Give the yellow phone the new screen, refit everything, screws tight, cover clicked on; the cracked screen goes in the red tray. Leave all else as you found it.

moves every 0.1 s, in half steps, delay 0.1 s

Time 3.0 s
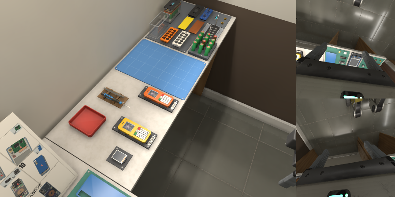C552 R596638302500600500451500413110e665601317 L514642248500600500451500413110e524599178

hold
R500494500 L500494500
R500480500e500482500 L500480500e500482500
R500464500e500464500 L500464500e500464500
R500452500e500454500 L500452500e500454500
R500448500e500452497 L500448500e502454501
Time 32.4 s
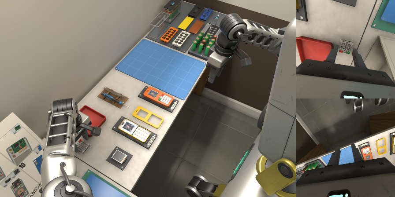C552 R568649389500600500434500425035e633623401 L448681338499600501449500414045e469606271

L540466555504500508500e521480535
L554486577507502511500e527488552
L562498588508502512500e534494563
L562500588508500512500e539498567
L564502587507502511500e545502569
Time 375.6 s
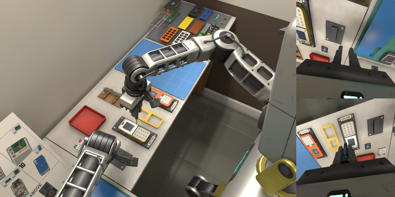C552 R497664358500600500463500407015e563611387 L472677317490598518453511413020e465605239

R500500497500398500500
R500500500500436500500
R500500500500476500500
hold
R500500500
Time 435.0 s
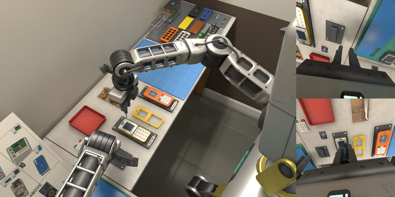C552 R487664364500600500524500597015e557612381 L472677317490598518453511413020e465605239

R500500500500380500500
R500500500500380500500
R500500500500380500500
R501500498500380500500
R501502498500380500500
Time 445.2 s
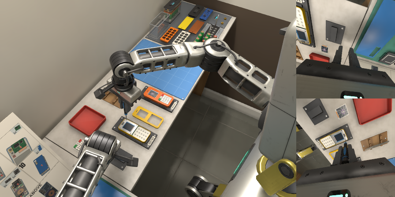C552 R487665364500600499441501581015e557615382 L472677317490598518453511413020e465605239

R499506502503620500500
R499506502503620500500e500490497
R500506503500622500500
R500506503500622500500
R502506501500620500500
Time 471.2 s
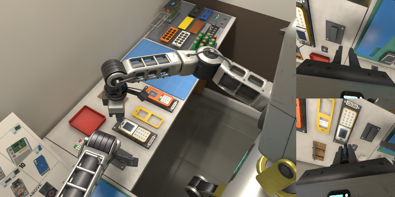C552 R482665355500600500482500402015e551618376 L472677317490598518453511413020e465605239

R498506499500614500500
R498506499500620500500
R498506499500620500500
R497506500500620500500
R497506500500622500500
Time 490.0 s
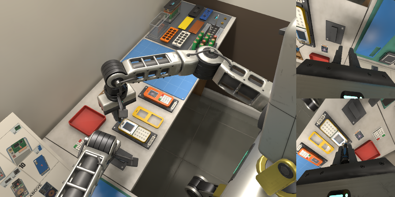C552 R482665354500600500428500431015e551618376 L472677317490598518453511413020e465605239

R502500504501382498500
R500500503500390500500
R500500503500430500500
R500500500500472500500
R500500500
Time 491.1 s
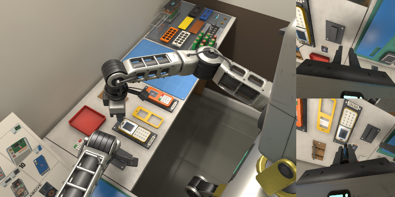C552 R482665355500600500506500400015e551618376 L472677317490598518453511413020e465605239

R501504498500548500500
R500504497500592500500
R498504496500614500500
R497504498500620500500
R497504498500620500500
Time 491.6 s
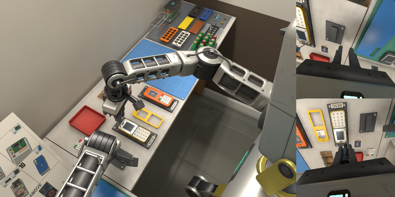C552 R482665354500600500444500417015e551618375 L472677317490598518453511413020e465605239

R496504499500620500500
R496504502500620500500
R496504502500620500500
R498504503500620500500
R498504503500620500500
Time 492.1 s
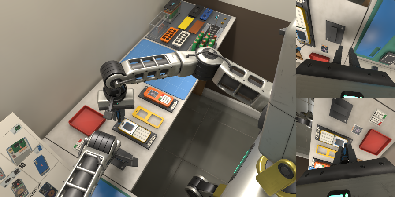C552 R481665354500600499401500512015e550618375 L472677317490598518453511413020e465605239

R499504504501620498500
R499504504501622498500
R502504504501622498500
R502504504501620498500
R503504502501620498500
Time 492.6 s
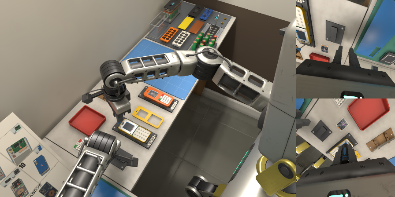C552 R481665355499600499466500594016e550617375 L472677317490598518453511413020e465605239

R503504502501620498500
R503504502501620498500
R504504501498620499500
R503504500498620499500
R503504500500620497500
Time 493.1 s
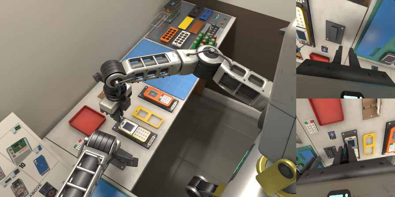C552 R481666355499600500568501574015e551616376 L472677317490598518453511413020e465605239

R501504498500620497500
R501504498500620500500
R501504498500620500500
R501504498498620499500
R501504498498620499500
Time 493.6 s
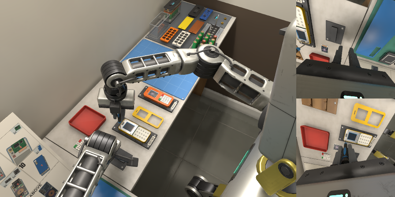C552 R482666355500600500593500463015e551615375 L472677317490598518453511413020e465605239

R501504498500612500500
R500504497500572500500
hold
hold
hold
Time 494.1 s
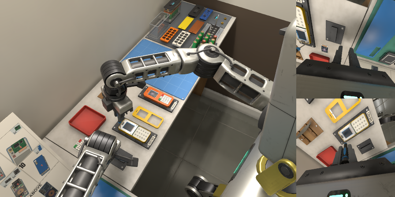C552 R482666355501600500561500421015e551615375 L472677317490598518453511413020e465605239

R500498500
R500492500500492500500
R500492500500452500500
R498496499500408500500
R498500499500386500500
R500500500500382500500
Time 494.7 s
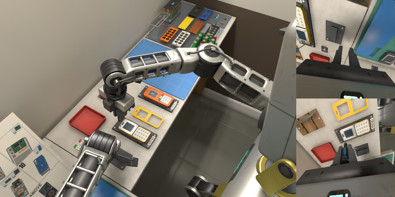C552 R482664355500600500594500465015e551615375 L472677317490598518453511413020e465605239

R499500502500382500500
R499500502500382500500
R498500499500380500500
R498500499500380500500
R500500500500382500500
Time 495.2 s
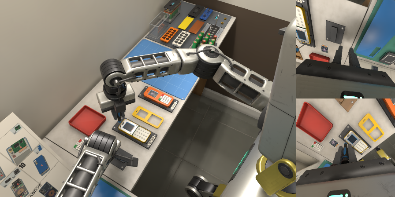C552 R481664355500600500581500559015e550616375 L472677317490598518453511413020e465605239

R500500500500382500500
R500500500500380500500
R498500499500380500500
R500500497500382500500
R501500498500382500500
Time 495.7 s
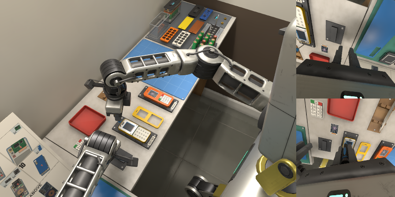C552 R481664355500600500485500599015e550617375 L472677317490598518453511413020e465605239

R500500500500380500500
R500500500500380500500
R501500498500382500500
R503500500500382500500
R502502501498382499500
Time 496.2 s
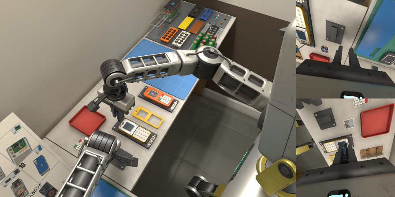C552 R482664355499600500405499532015e551617375 L472677317490598518453511413020e465605239

R500502500500380500500
R501500498500380500500
R501498498500382500500
R500500500500382500500
R500500500500380500500
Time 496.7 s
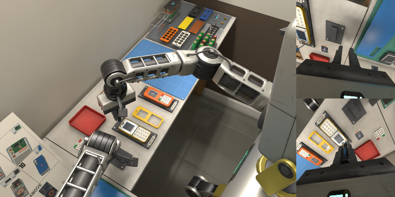C552 R482665355500600499428500431015e551618375 L472677317490598518453511413020e465605239

R502500501500380500500
R502500501500390500500
R500500503502430501500
hold
R500500500500496500500
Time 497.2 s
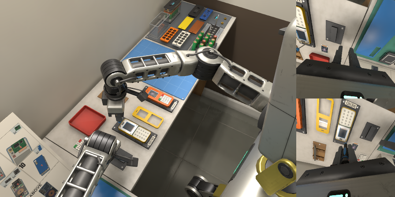C552 R482665355500600500505500400015e551618375 L472677317490598518453511413020e465605239

hold
hold
R501502498
R503506500
R502512501
R500514500500508500500
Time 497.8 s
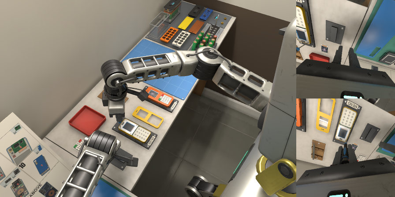C552 R482665355500600500506500400015e551618376 L472677317490598518453511413020e465605239

R500514500501548498500
R498514499501592498500
R498514499498614499500
R498514499500620500500
R498514499500620500500
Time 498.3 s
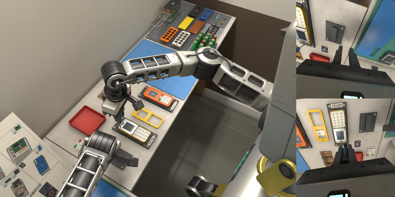C552 R482665354500600500435500424015e551618375 L472677317490598518453511413020e465605239

R497514500500620500500
R499514502498622499500
R499514502498622499500
R499514502500620497500
R499514502500620497500
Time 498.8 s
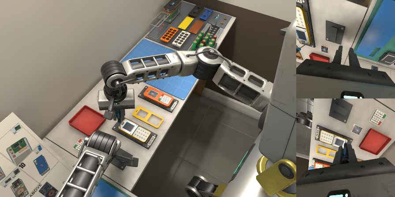C552 R481665354499600499401499513015e550618375 L472677317490598518453511413020e465605239

R499514502501620498500
R500514503501620498500
R500514503498620499500
R502514504498622499500
R500514503500622497500
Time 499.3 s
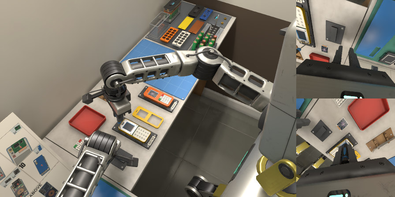C552 R481665355499600500466500594015e551617375 L472677317490598518453511413020e465605239

R500514503500620497500
R503514502500620497500
R503514502498620499500
R503514502498620499500
R503514500500620497500
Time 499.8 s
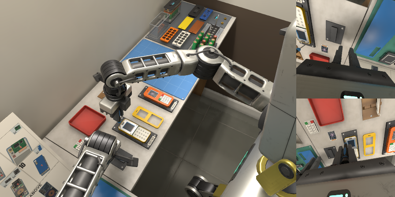C552 R481665355499600500568501573015e551617375 L472677317490598518453511413020e465605239

R503514500500620497500
R503514500498620499500
R503514500498622499500
R503514500498622499500
R502514497498620499500
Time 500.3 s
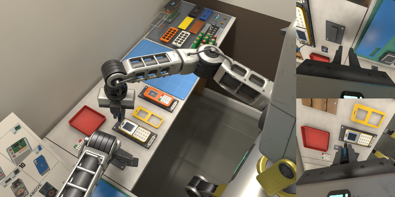C552 R482665355500600500596500473015e551616375 L472677317490598518453511413020e465605239

R502514497500612500500
R501514498498572499500
R500514500498528499500
hold
hold
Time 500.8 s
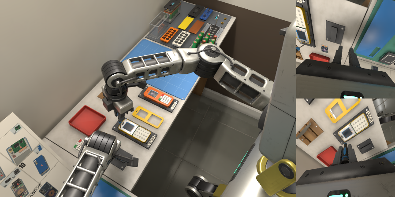C552 R482665355500600500560500420015e551615376 L472677317490598518453511413020e465605239

R500504500
R500494500498492499500
R500492500500452500500
R499494502500408500500
R498498503500386500500
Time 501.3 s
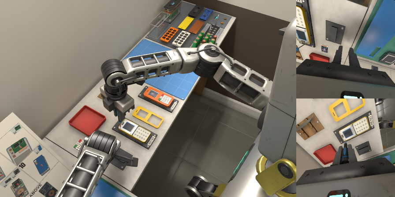C552 R482664355500600500584500445015e551615375 L472677317490598518453511413020e465605239

R496500502500382500500
R498502499502382501500
R498502499500380500500
R497500500500380500500
R498500499500382500500
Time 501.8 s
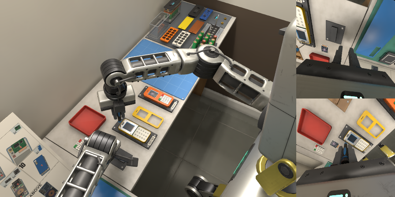C552 R481665355500600500587500549015e551616375 L472677317490598518453511413020e465605239

R498500499500382500500
R498500499500380500500
R498500499500380500500
R500500497500380500500
R500500497500382500500
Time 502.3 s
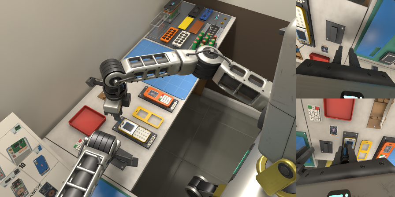C552 R481664355500600500496500600015e550617375 L472677317490598518453511413020e465605239

R501500496500382500500
R502502497500380500500
R501502498500380500500
R501500498500382500500
R501500498500382500500
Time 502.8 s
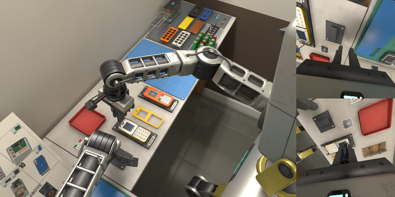C552 R481665354500600500410500543015e550617375 L472677317490598518453511413020e465605239

R503500500500380500500
R503500500498380499500
R503500500500380500500
R502500501500382500500
R502500504500382500500
